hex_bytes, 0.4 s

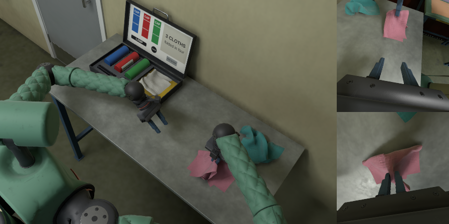R 250 1225 681, -1 100 0, 75 1 -66, 13. L 8 1190 832, 58 71 -40, -57 0 -82, 46. Base. Camera 1317, 3 79 61, 100 -3 0

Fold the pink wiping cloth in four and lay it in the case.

80380462C800800800EBE800800800800800800945800800800
